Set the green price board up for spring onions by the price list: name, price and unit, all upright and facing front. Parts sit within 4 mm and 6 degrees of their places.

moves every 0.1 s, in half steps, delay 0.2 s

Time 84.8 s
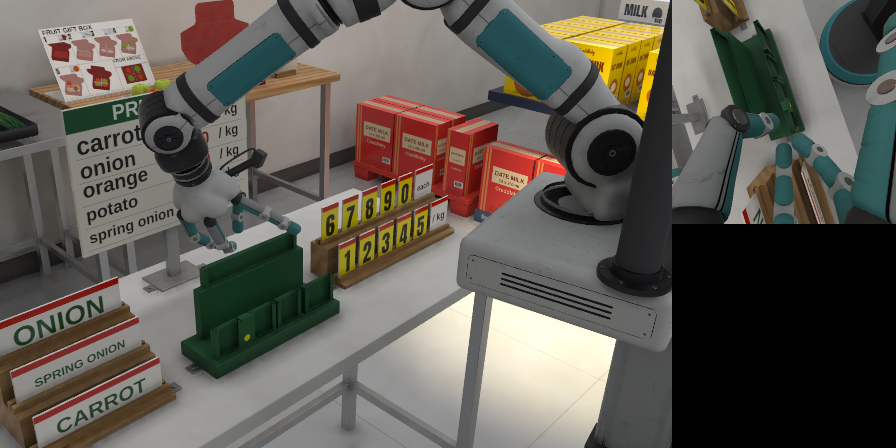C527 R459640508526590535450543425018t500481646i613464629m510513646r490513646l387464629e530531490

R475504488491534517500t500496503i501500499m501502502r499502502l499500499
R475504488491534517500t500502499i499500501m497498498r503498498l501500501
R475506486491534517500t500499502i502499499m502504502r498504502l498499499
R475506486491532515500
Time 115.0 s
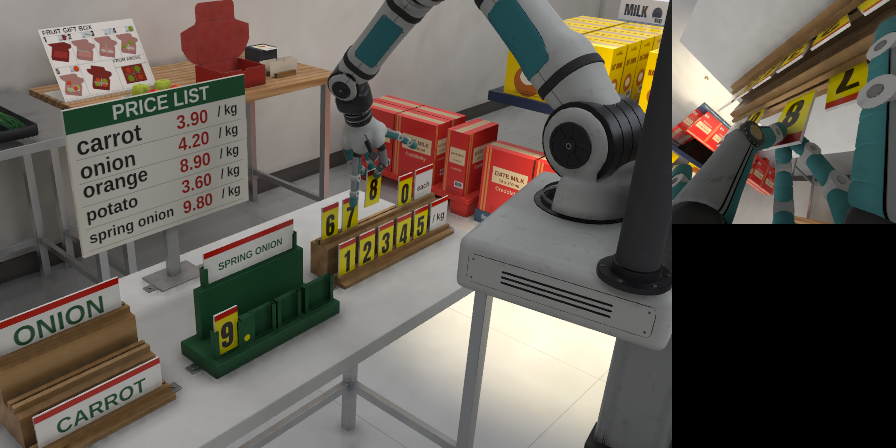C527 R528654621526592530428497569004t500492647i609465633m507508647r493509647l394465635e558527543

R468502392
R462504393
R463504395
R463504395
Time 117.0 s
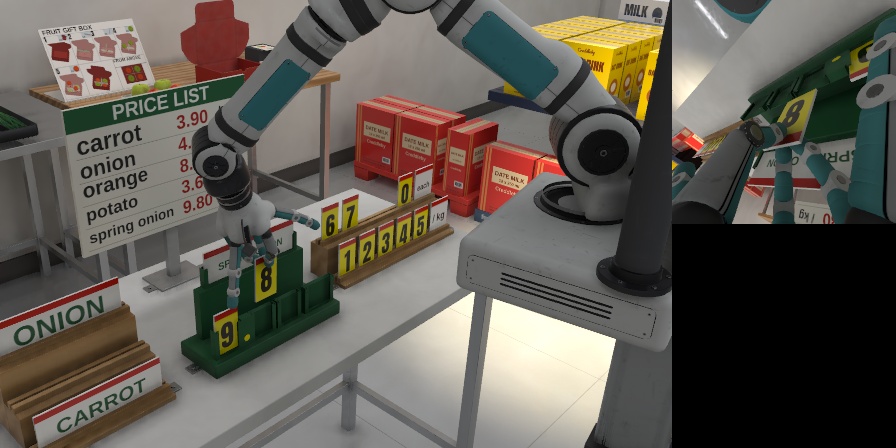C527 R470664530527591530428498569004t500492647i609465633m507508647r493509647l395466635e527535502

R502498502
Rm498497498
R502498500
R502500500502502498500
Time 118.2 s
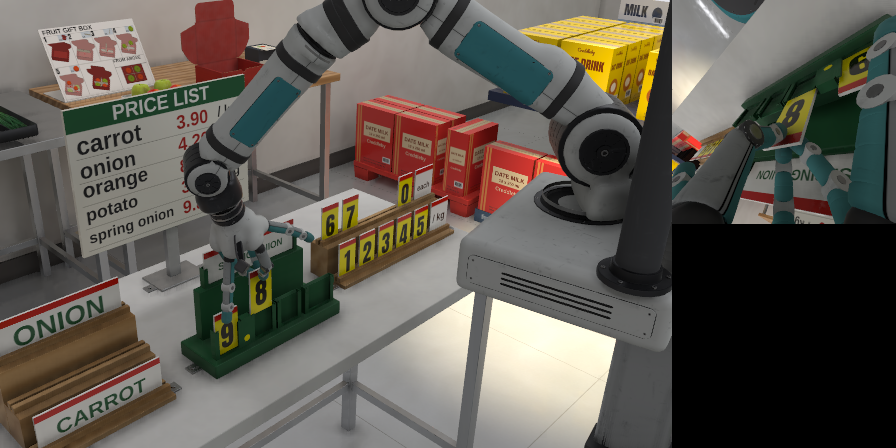C527 R469669530528591531428498569004t500492647i609465633m507509647r493509647l395466635e525539502

R502536500
R504536500
R504534502
R504526502
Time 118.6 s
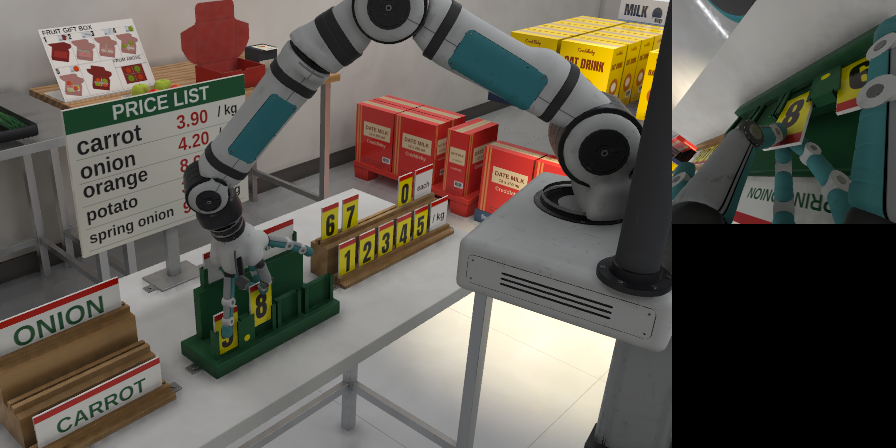C527 R469677530528591531428498569004t500492647i609465633m507509647r493509647l395466635e521545502

R502516500
hold
hold
hold
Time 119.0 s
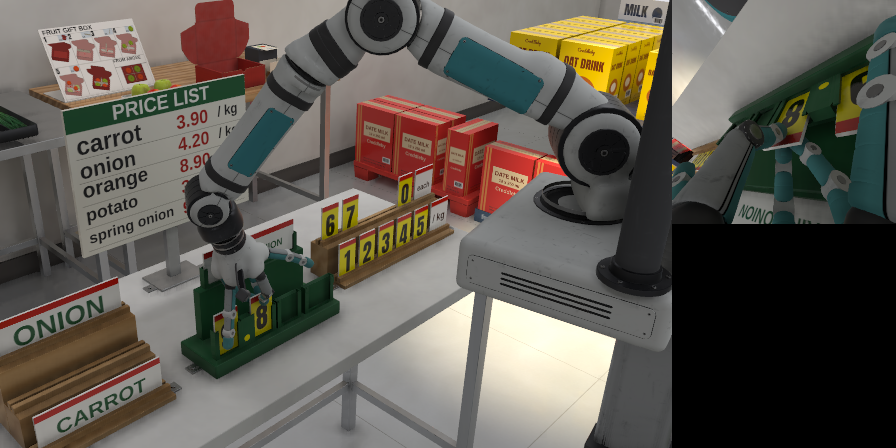C527 R469682530528591531428498569004t500492647i609465633m507509647r493509647l395466635e519548502

R504498502
hold
hold
hold
R504496502
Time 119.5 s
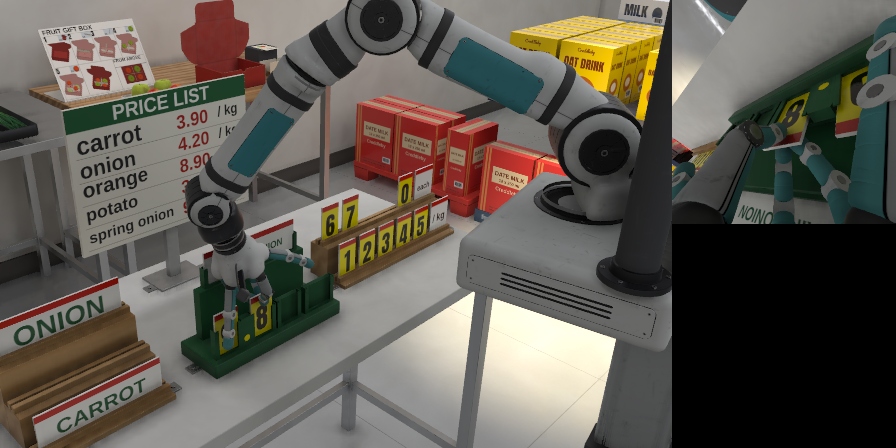C527 R469682530528591531428498569004t500492647i609465633m507509647r493509647l395466635e519548502

hold
hold
hold
R504500500t500501499m498499499r501499499
Rt500501500m500499500r500499500
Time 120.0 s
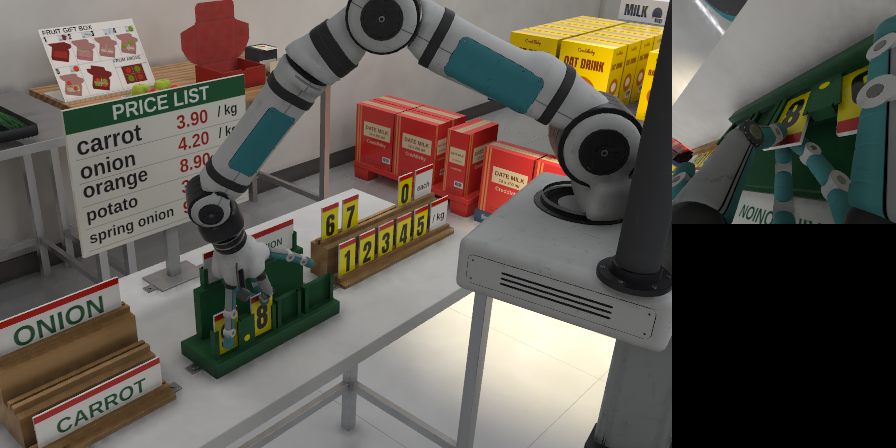C527 R470681530528591531428498569004t500492647i609465633m507509647r493509647l395466635e520548502

R502498500t500499500m500501500r500501500
R502492500m501501500r499501500
R504474500t500499500r499501500
R508452501498500502500t500499500m501501500r499501500
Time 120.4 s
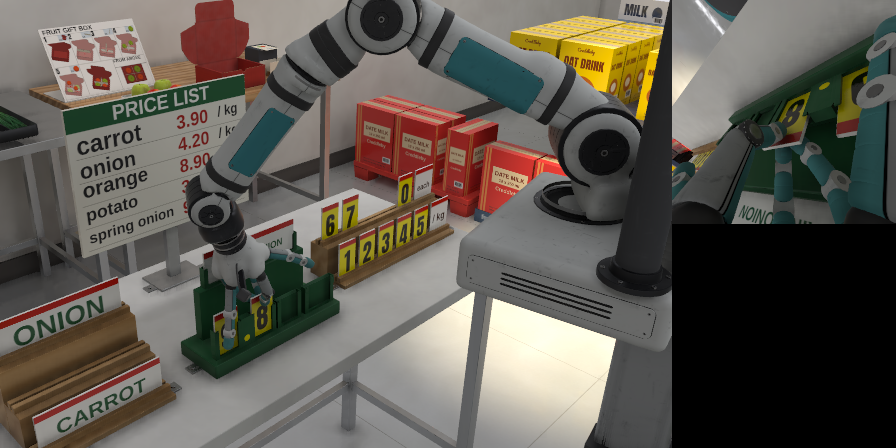C527 R470681530528591531428498569006t500491647i609465633m507509648r493510647l395466635e519548502

R517436509t500495500m503504500r497504500l499500500
R528432520498500502500t500493500i502499498l496499497
R550448542i503499497r498503500l494498496
R570468564i503499497m501502500l495498495
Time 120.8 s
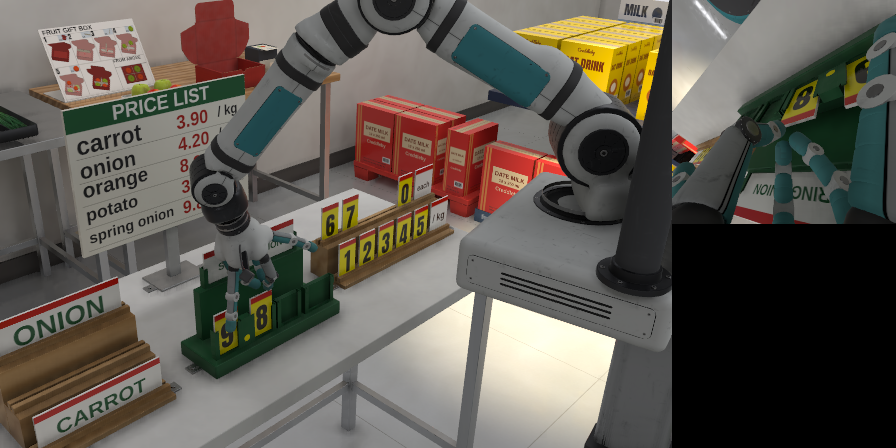C527 R472670532526592530428498569014t500486647i609465633m509512647r490512647l394465635e526538503

R581480577i503499497l496499496
R583482579i504499496m500500499r501500499
R585484577
R585484575
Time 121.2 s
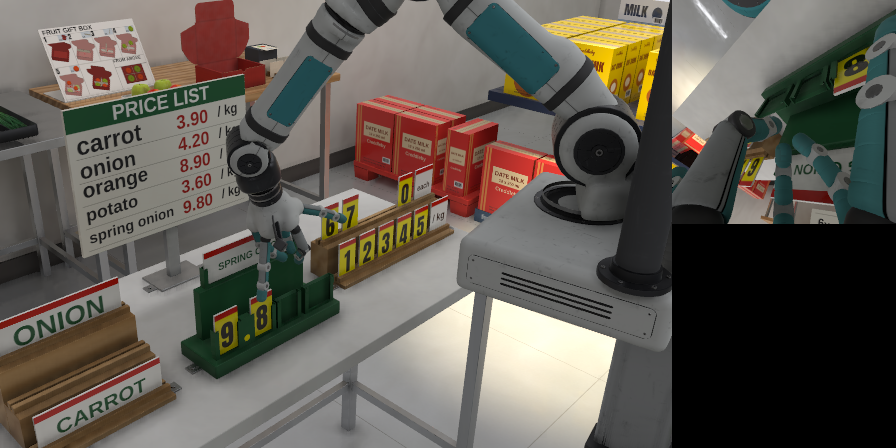C527 R488664547526592530428498569018t500483647i610464632m510514647r490514647l389464630e535529510

R583482577502500498500i503499498
R583482577
R581484579i503499497
R578486583i502499498
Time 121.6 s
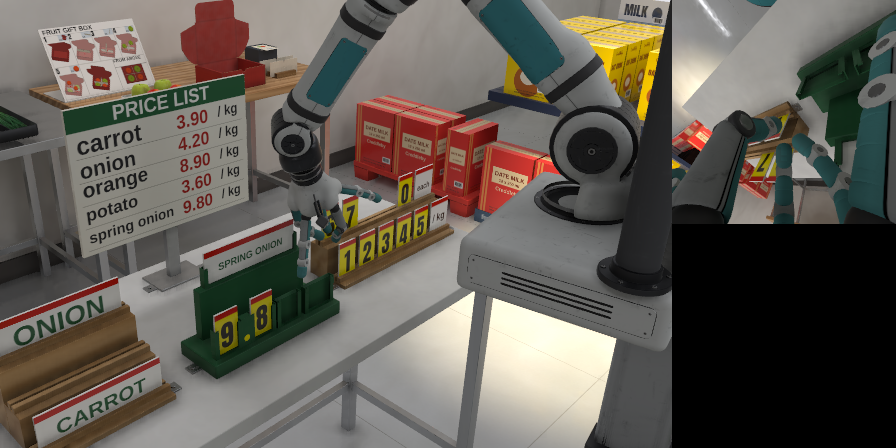C527 R503662561527592530428498569018t500483647i611464631m510513646r490513646l388464629e542524516

R570488588
R564488593
R557490597
R553492600502500500500
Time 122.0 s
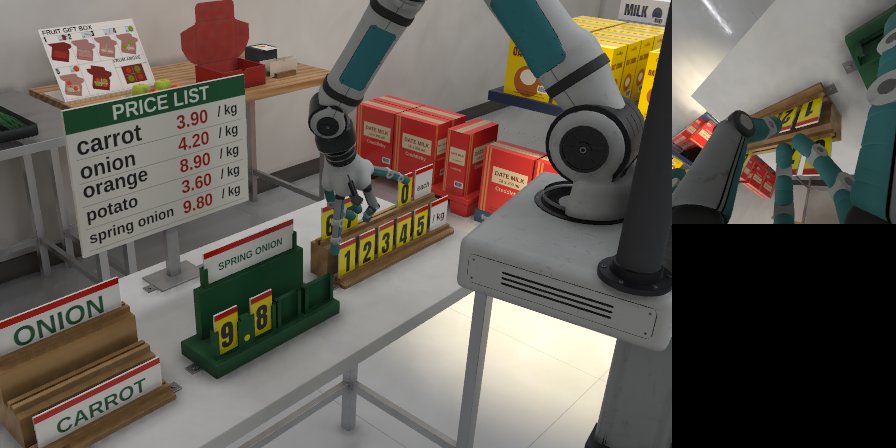C527 R520659582527592530428499569018t500483647i613463629m510513646r490513646l388464629e553520526

R549492602
R549492602502500498500
R549492602
R549492602
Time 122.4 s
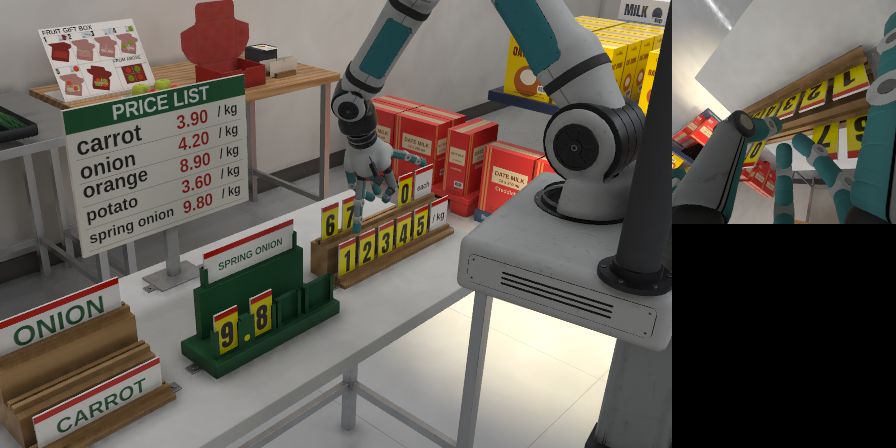C527 R530657604527591530428499569018t500483647i613463629m510513646r490513646l388464629e558522536

R547492602504500500500
R547492600
R545496596
R540502593
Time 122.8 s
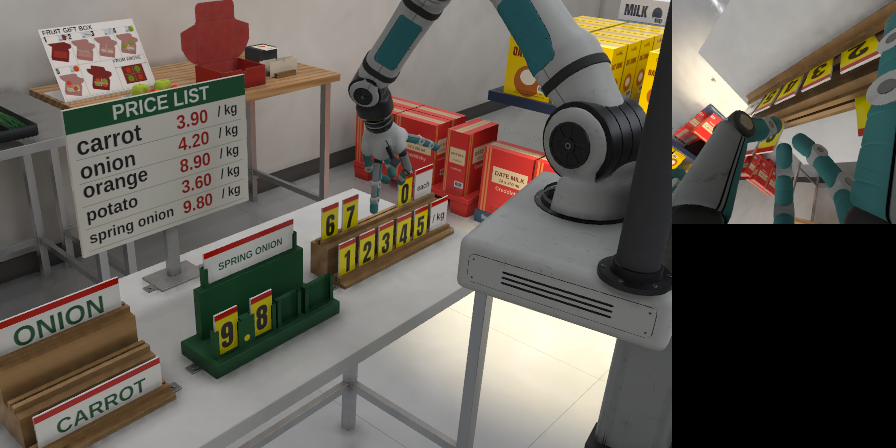C527 R538656623528591531428498569018t500483647i613463629m510513646r490513646l388464629e561526544

R534510585
R527514578
R520516565
R514514549
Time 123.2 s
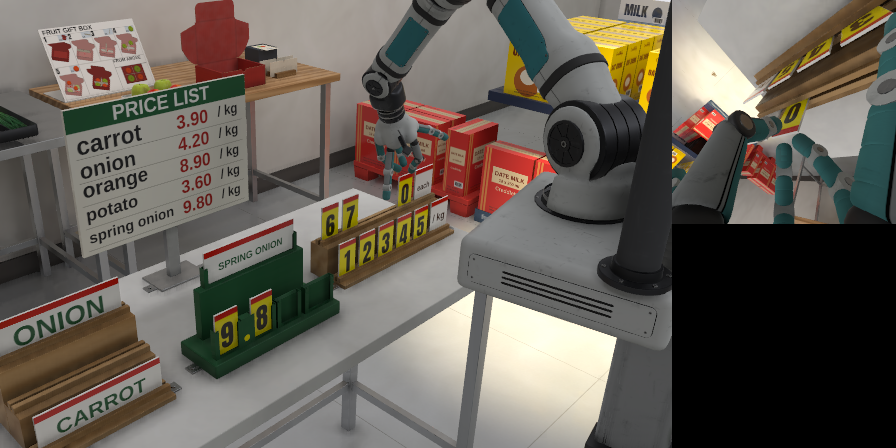C527 R546658643528591531428498569018t500483647i613463629m510513646r490513646l388464629e565533553

R508508525
hold
hold
R500496498
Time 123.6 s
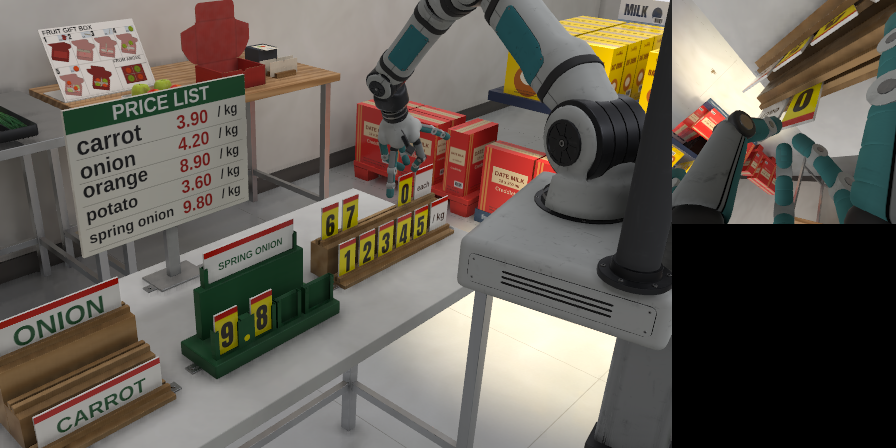C527 R548661652528591531428498569018t500483647i613463629m510513646r490513646l388464629e566540560

hold
R500500498
R496510500
R490520503t500502499m499499500r501499500l499500500
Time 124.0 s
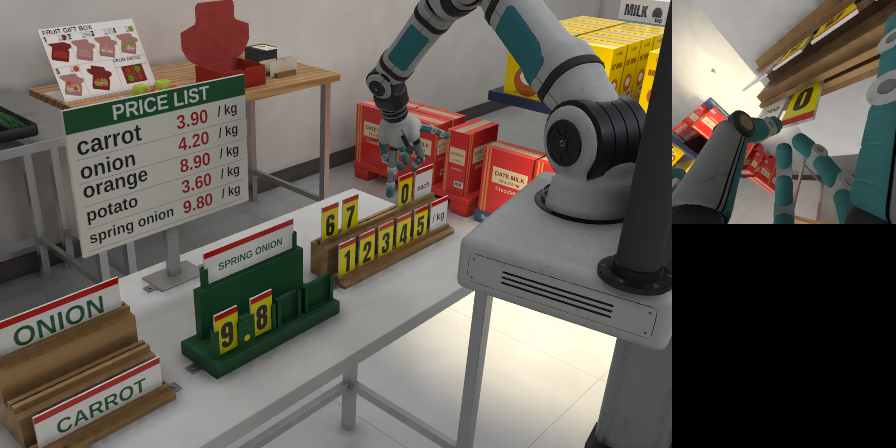C527 R548660652528591532428498569018t500483647i613463629m510513646r490513646l388464629e566540560

R492530503t500503498i499500501m499499499
R498534500i496501503r501499499l503501503
R502528498t500502500i499500500m498498500r501498500l501500501
R502518498t500502501i501500499m498498501r502497500
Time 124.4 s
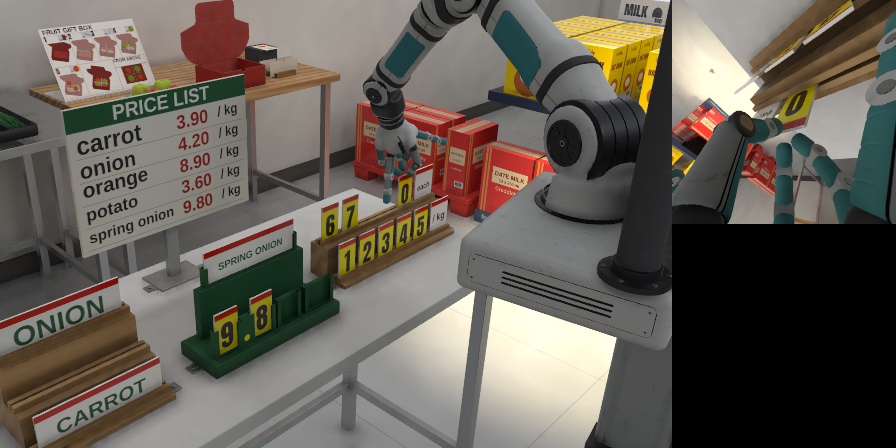C527 R547667653528591531428498569014t500485645i612463630m509512646r491513646l387464629e564545562

Rt500502501m498498501r502497501
Rt500504500m497496500r502496500
Rt500504500m497496500r503496500
Rt500504501m497496500r503496500
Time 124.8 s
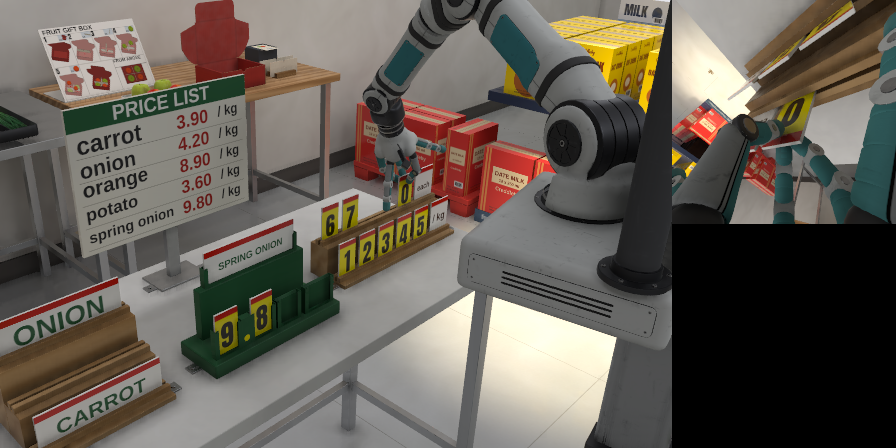C527 R547669653528591532428498569009t500488646i613463629m508510647r493510647l387463629e564546563

Rt500504500m496495501r504495501
Rt500501500m495494502r502499499
R502500498t500503498i498501502m497497497r503497497l501500501
Ri495502504l503501502
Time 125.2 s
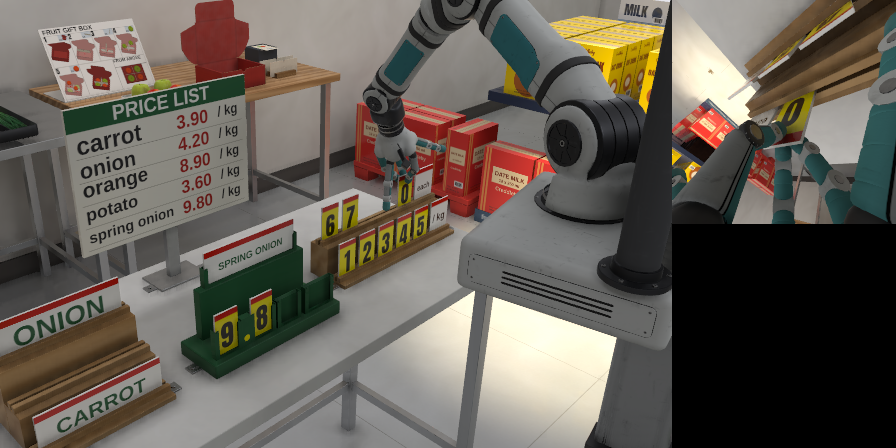C527 R547669653528591532428498569004t500490648i613463629m507508650r493508649l387463629e564546563

R502500496i494502505l503501503
R499500494i495501504l503501502
Rl504501504
Ri498501502l503501503
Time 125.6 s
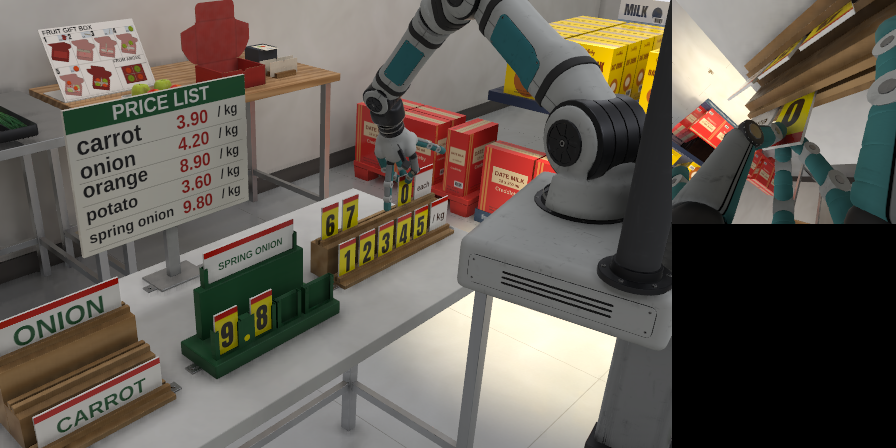C527 R547669652528591532428498569004t500491647i608465633m507508648r493508648l390464632e563546563

Ri498501502l503501503
Rl501500500
R502490498l499500499
R502474498
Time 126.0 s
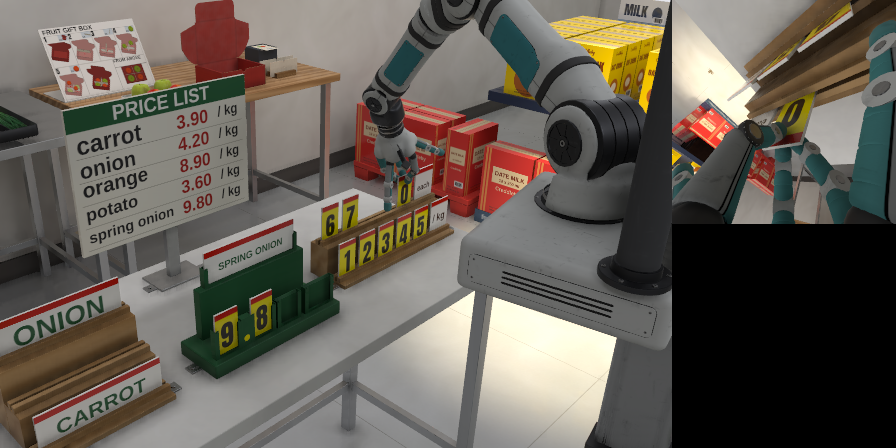C527 R546669652528591532428498569004t500491647i606466635m507508648r493508648l393465635e563546563

R502450498
R504430496
R514430475
R529446439
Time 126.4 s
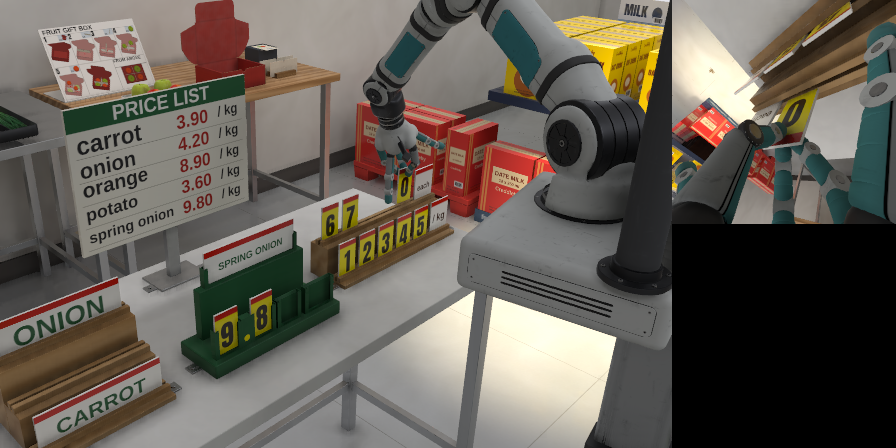C527 R547661652528591532428498569004t500491647i605466636m507508648r493508648l395466636e565541560

R520468412
R487484399
R457496395
R445502396
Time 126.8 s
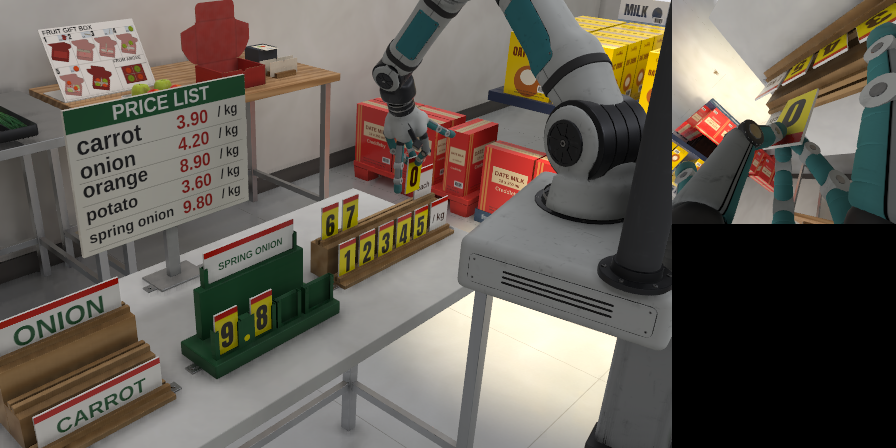C527 R550653639527591532428497569004t500491647i605466636m507508648r493508648l395466636e568530552

R445502398
R445502398
R445502398
R445502398
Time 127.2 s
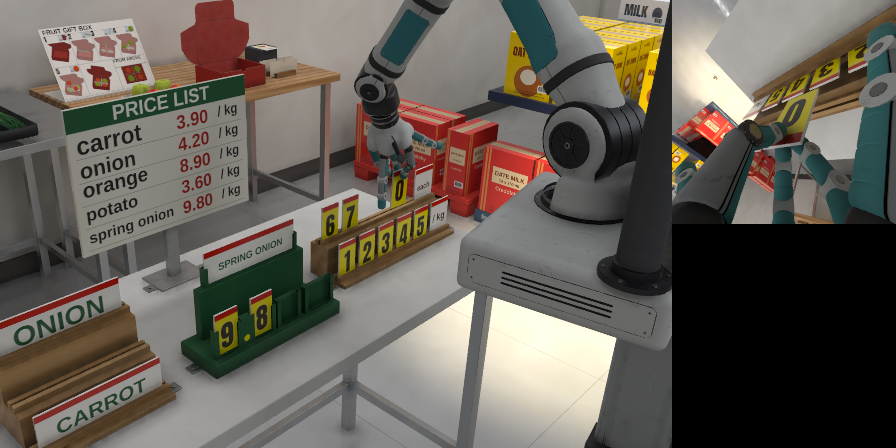C527 R539653617528590532428498569004t500491647i605466636m507508648r493508648l395466636e564523541

R445502400
R445502400
R443502401
R443502403
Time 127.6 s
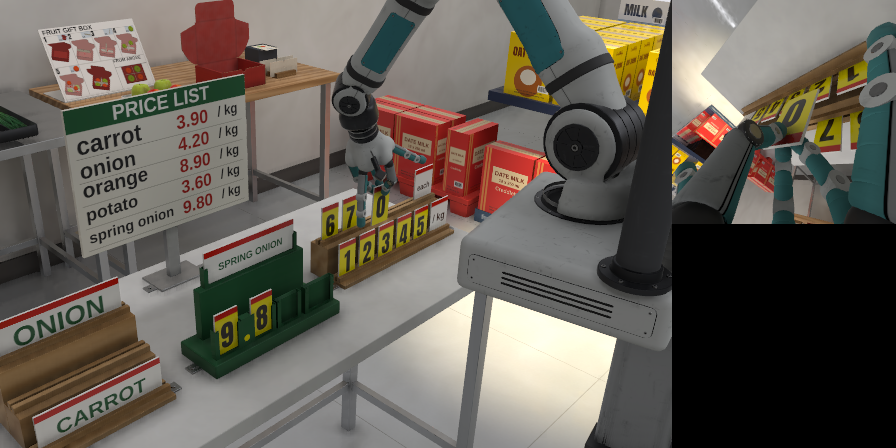C527 R527654595528590532428498569004t500491647i605466636m507508648r493508648l395466636e558520532

R441504405
R438504407
R432506410
R426508414
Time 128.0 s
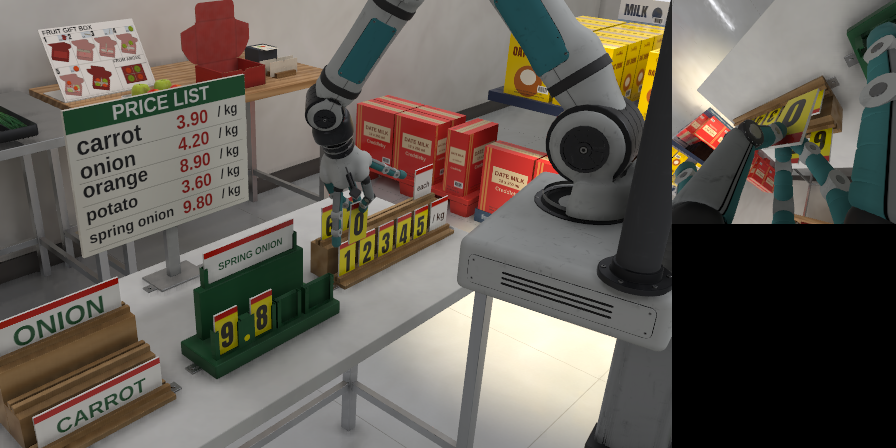C527 R512655572528590532428498569004t500491647i605466636m507508648r493508648l395466636e550519520

R423508419
R421508423
R423512428
R430522436
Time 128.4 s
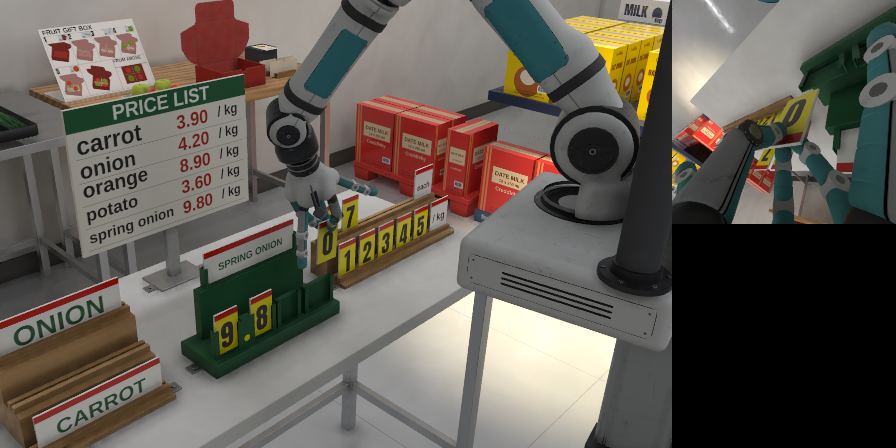C527 R496657554528590532428498569004t500491647i605466636m507508648r493508648l395466636e541523512

R443530449
R459534464
R474526478
R491512491
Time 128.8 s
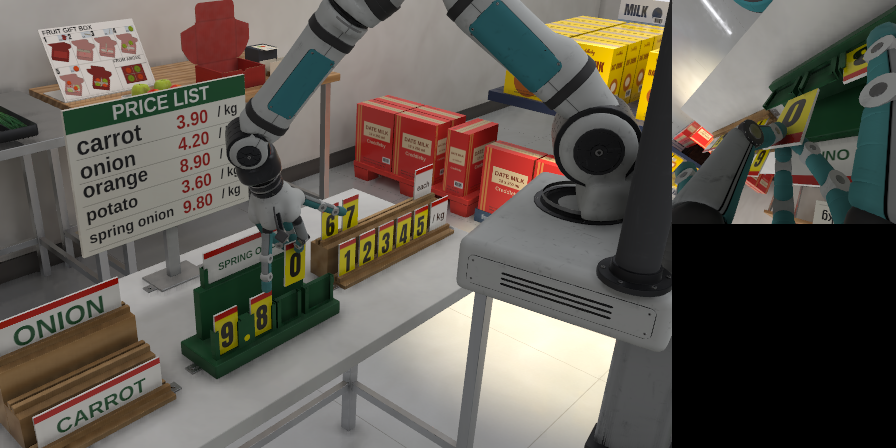C527 R484662543529590532428498569004t500491647i605466636m507508648r493508648l395466636e534529508

hold
R504498502
hold
R502500502500498500500
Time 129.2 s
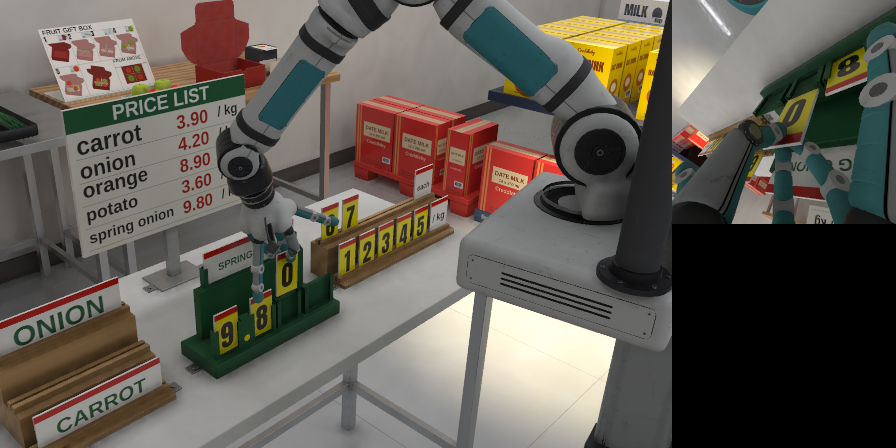C527 R481665541528591532428498569004t500491647i605466636m507508648r493508648l395466636e531532507

R502500504500496496500
R502502504
R502506504
R502510502
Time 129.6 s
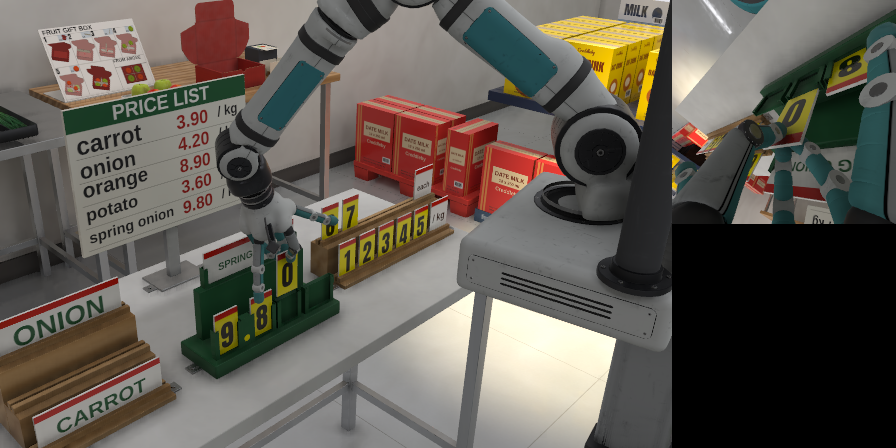C527 R481665542529590532427499568004t500491647i605466636m507508648r493508648l395466636e530533507

R502514502500500500500
R502518500
R504524500
R504530500
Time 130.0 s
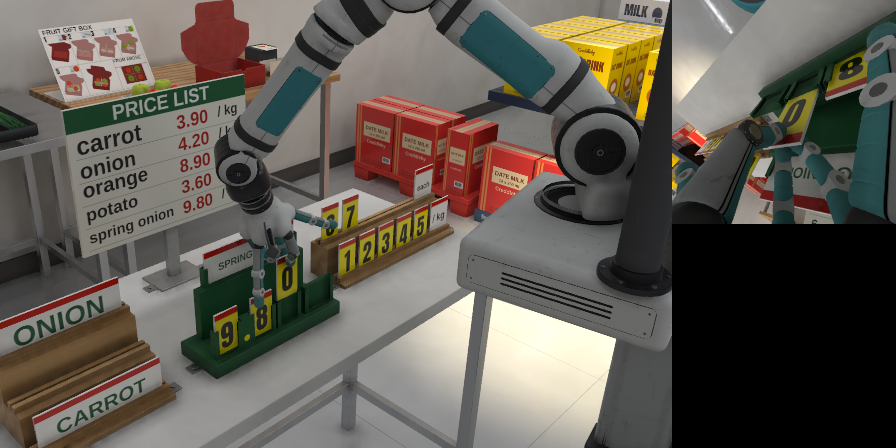C527 R481669542529590532427500568004t500491647i605466636m507508648r493508648l395466636e528535508

R504536500
R504538500
R502538502
R502530502
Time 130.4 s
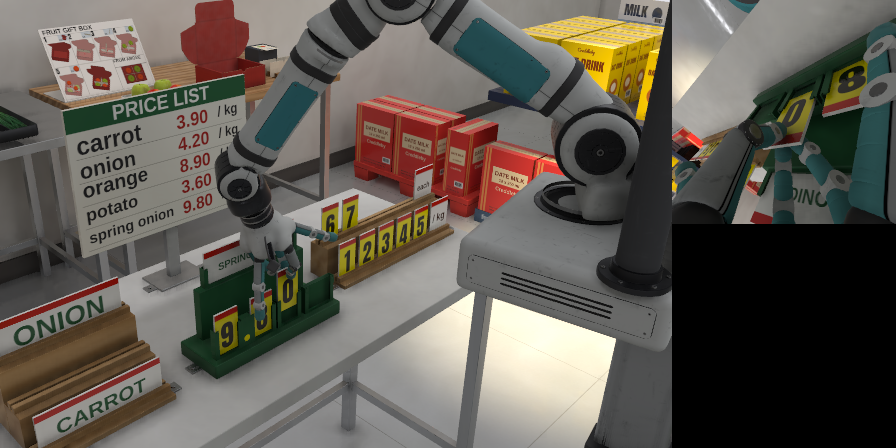C527 R481676542530590532427500568004t500491647i605466636m507508648r493508648l395466636e525540508

R502520500
R502510500
hold
hold
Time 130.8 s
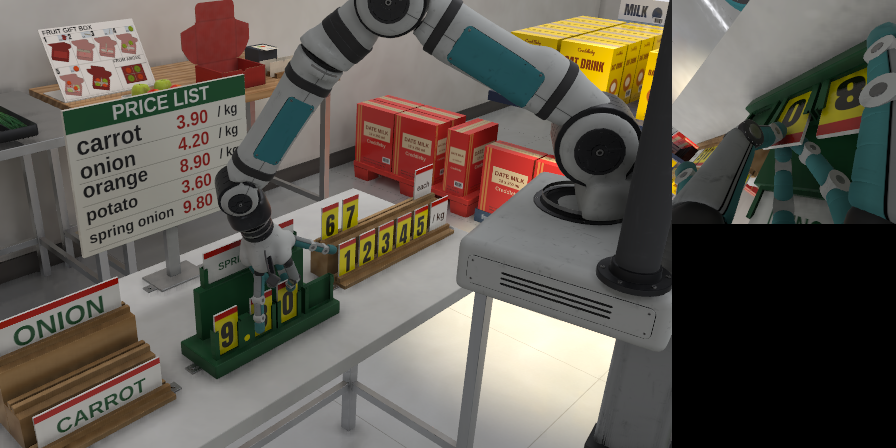C527 R481681542530590532427500568004t500491647i605466636m507508648r493508648l395466636e523544509

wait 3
R504496502
hold
R504496502
hold
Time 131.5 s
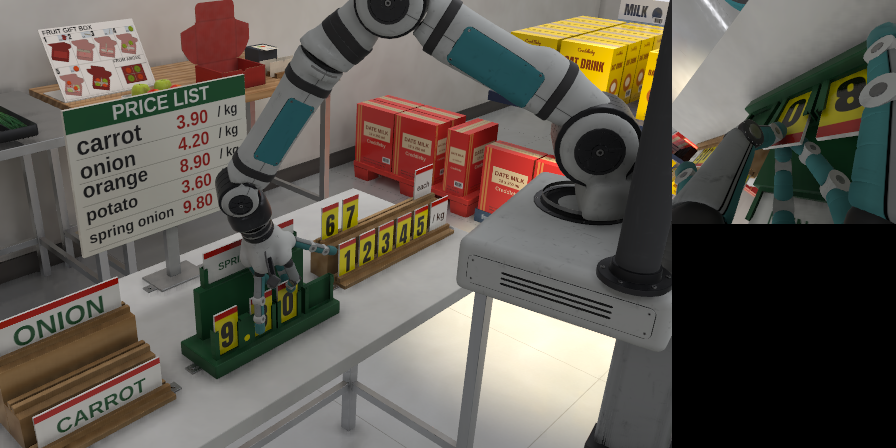C527 R481681542529590532427500568004t500491647i605466636m507508648r493508648l395466636e523543509

hold
R502500502t500502498m498498498r502498498l498499498
Rt500501500m499499500r501499500l499500499
R502498500t500499500m500501500r500501500l499500500
R504490500m500501500
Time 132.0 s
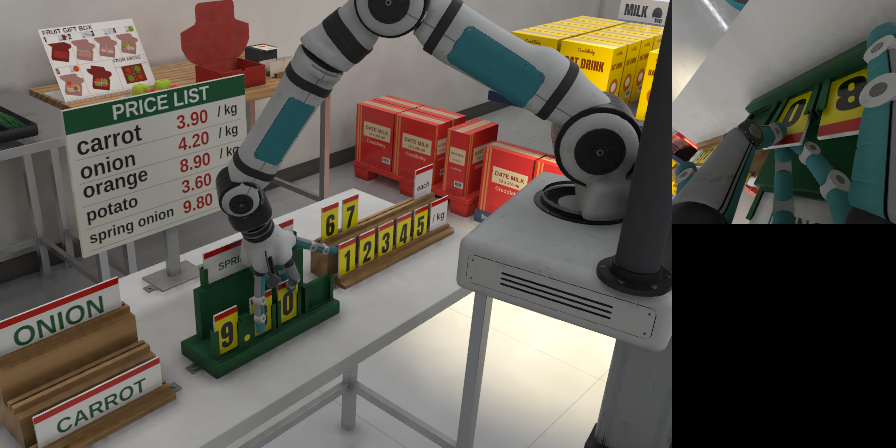C527 R481681542529590532427500568004t500491647i605466636m507508648r493508647l396466637e523543509

R504472500t500499500m501501500r499501500
R506452501500502502500t500499500r499501500l499500500
R517438509500502504500t500497500m502502500r498502500l501500501
R532436521500502504500t500494500i503499497m503505499r497505499l497499498
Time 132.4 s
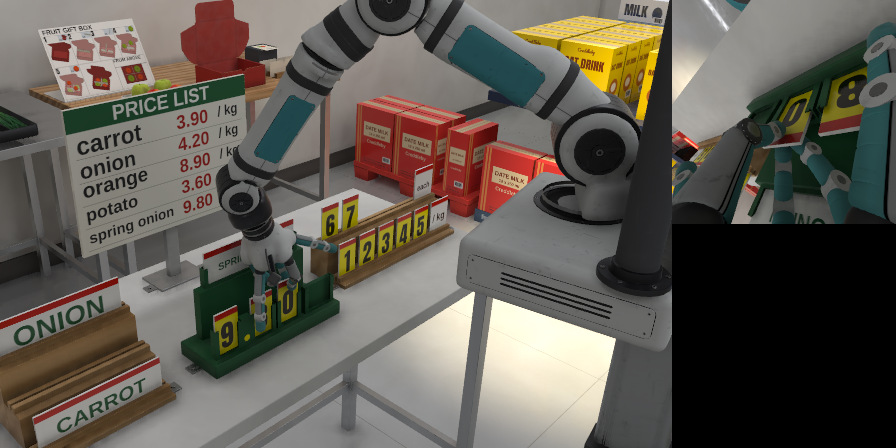C527 R481678542529590532427499568007t500489647i605466636m508509648r492509648l395466636e525540509

R554454543i505498495l495498496
R574476564i506498495m501503499l495498496
R585490577502500500500i505498496l496498496
R587494579502498502500r500501500l496499496
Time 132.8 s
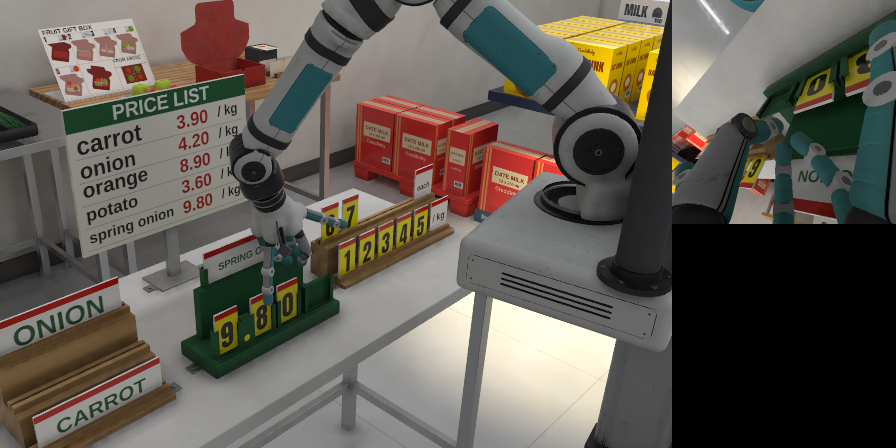C527 R489667549527591532427498569017t500484647i608465633m510513647r490513647l392465634e535530512

R585494577502498502500i502499499
R585494575i501500499
R583494577504500500500l498499498
R581496581i501500499
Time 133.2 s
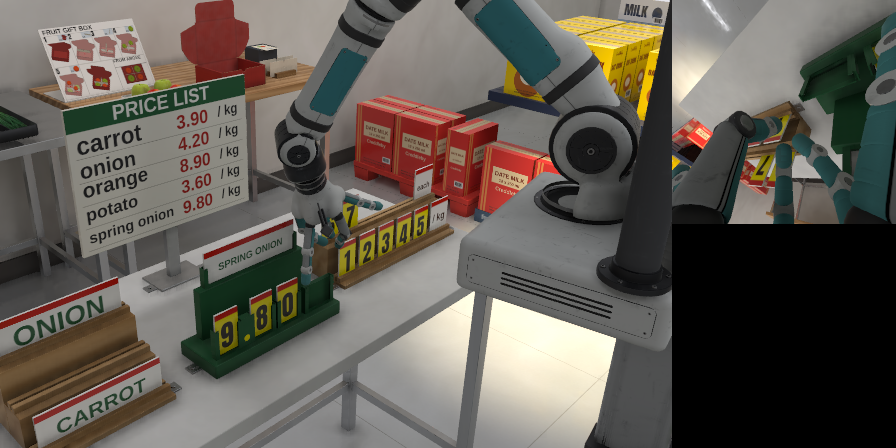C527 R507666565526591533427496568018t500483647i613463629m510514647r490514647l391465633e543524521

R580496585502498502500i503499497
R576498588502498502500l496499496
R574498588
R572500588504500502500
